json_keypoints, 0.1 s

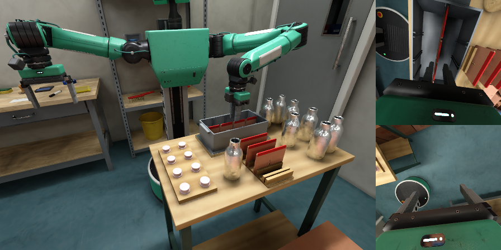R 440 -536 257, 0 0 -100, 0 -100 0, 110. L 519 129 120, 1 0 -100, 100 8 1, 24. Base. Camera 1134 -253 466, -85 23 -48, 29 96 -4
{"right": {"points": [440.6, -536.1, 377.2, 440.4, -471.0, 257.3, 440.3, -601.0, 257.1]}, "left": {"points": [517.9, 129.1, 239.8, 540.8, 131.1, 120.0, 496.8, 127.7, 119.7]}, "base": [0.0, 0.0, 0.000]}

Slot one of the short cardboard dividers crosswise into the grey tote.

{"right": {"points": [440.1, -536.1, 377.3, 439.9, -471.1, 257.3, 439.8, -601.1, 257.2]}, "left": {"points": [548.5, 135.4, 269.0, 571.4, 137.5, 149.2, 527.4, 134.0, 148.8]}, "base": [-0.1, 0.0, 0.000]}
